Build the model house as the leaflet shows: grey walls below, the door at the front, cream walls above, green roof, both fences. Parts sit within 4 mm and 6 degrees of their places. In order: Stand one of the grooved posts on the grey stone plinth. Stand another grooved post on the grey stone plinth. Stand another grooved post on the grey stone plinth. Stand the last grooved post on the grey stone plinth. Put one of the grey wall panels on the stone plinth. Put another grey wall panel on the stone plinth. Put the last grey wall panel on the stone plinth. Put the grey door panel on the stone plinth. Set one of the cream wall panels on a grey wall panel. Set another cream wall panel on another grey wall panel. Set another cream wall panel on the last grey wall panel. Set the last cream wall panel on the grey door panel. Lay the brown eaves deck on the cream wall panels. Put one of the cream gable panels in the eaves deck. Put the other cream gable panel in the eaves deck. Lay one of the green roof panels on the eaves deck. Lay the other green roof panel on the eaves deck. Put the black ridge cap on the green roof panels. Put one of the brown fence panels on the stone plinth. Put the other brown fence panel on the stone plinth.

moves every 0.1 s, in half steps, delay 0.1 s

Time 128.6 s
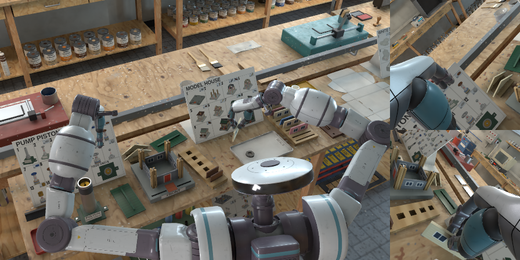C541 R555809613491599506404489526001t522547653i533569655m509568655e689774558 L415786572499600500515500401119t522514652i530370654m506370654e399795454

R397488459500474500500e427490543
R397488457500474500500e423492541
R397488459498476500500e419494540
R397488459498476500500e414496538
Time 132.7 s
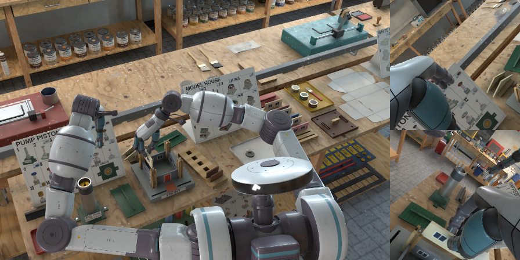C541 R461814575491600498414491450001t522547653i534568654m509568655e596779576 L415786572499600500515500401119t522514652i530370654m506370654e399795454

R500508502
R500518502
R500528500502500500500
R498532500502502500500
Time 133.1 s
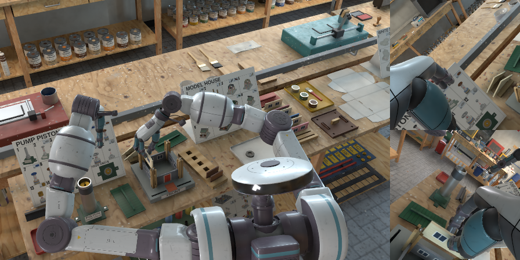C541 R461816575491600498414491450001t522547653i534568654m509568655e596781576 L415786572499600500515500401119t522514652i530370654m506370654e399795454

R498536500502502500500
R500536500
R502530500
R500524500e504506502
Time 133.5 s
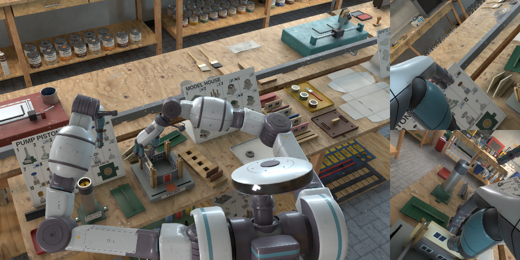C541 R461824575491600500414492450001t522547653i534568654m509568655e597785577 L415786572499600500515500401119t522514652i530370654m506370654e399796454

R500516500502502500500 Le500500500
R500508500
R500500500
hold
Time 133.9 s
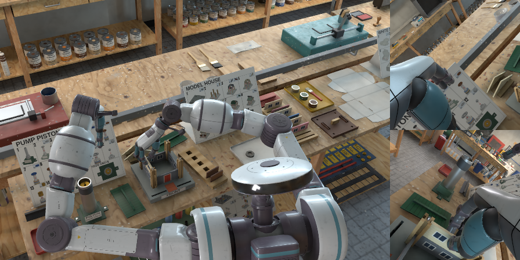C541 R461827575491600501413493451001t522547653i534568654m509568655e597784577 L415786572499600500515500401119t522514652i530370654m506370654e399795454

hold
hold
R500502500t501507498i499497499m500497499
Rt500499500i500499500m500499500
